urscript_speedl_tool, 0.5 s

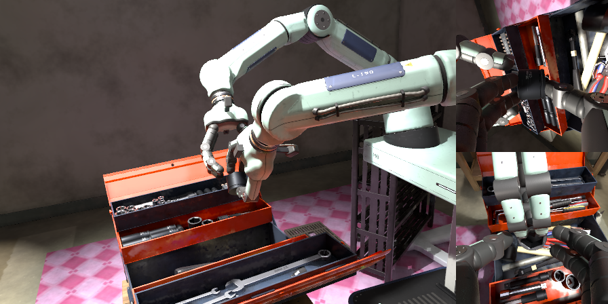R -11 320 848, 10 70 -71, -99 1 -13, 56, tips 0 -40 177, 15 39 178, -15 39 178. L -1 334 801, -29 70 65, 10 70 -71, 34, tips 0 28 175, 15 -28 178, -15 -29 178. Camera 618, -3 31 95, 100 8 0

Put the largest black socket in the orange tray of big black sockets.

speedl(in_tool([0.001, 0.000, 0.034, 0.00, 0.00, 0.00]), a=5) # right
rq_move(161) # right
set_thumb([0.000, 0.000, 0.000]) # right
set_index([0.000, 0.000, 0.000]) # right
set_middle([0.000, 0.000, 0.000]) # right
speedl(in_tool([0.000, 0.000, 0.000, 0.00, 0.00, 0.00]), a=5) # left
rq_move(223) # left
set_thumb([0.000, 0.000, 0.000]) # left
set_index([0.000, 0.000, 0.000]) # left
set_middle([0.000, 0.000, 0.000]) # left
